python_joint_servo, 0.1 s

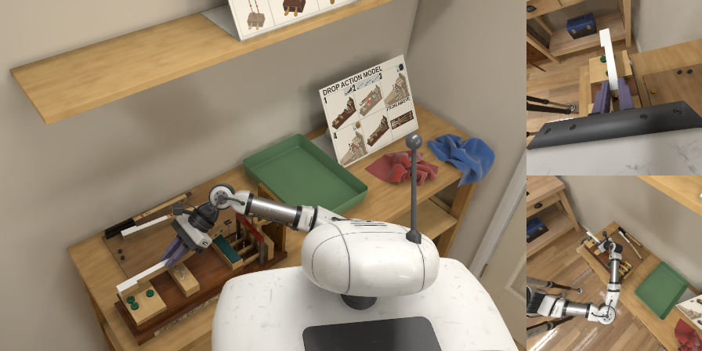R joints 29 79 -82 104 -59 65 -52, 610 342 1008, -40 69 -61, 86 51 0, 15. Torso joints 669. Base. Camera -241 192 2093, 73 -9 -68, -11 -99 1
arm.servo_j([0.509, 1.374, -1.432, 1.824, -1.034, 1.128, -0.916])
arm.gripper.move(0.015)
torso.move(0.669)
base.move(0.000, 0.000, 0.000)

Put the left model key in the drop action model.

arm.servo_j([0.515, 1.367, -1.443, 1.831, -1.046, 1.116, -0.912])
arm.gripper.move(0.000)
